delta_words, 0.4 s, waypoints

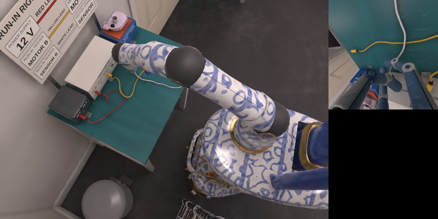R -150 957 549, 4 92 40, -93 19 -32, 21, tips 0 28 103, 12 6 146, -12 7 147. Base. Camera 1021, -2 95 32, 100 2 0

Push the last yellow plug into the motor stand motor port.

R right 40 up 21 away 57 tipaway 5 ccw 26 tipright 23 close 1t500500498i500500500m500500500 B500500500
